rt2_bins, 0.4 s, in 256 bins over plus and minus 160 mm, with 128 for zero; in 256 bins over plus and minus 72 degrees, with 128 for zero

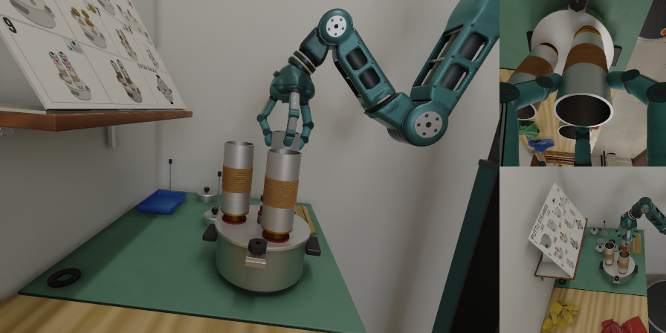R 462 18 277, 5 23 -97, -90 44 6, 56, tips 0 -34 152, 33 19 152, -31 18 152. Base. Camera 521 568 341, 2 -97 -22, -100 -4 7

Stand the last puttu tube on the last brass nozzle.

0 128 128 115 128 128 128 185 128 128 128 128 128 128 128 128 127 128 128 128
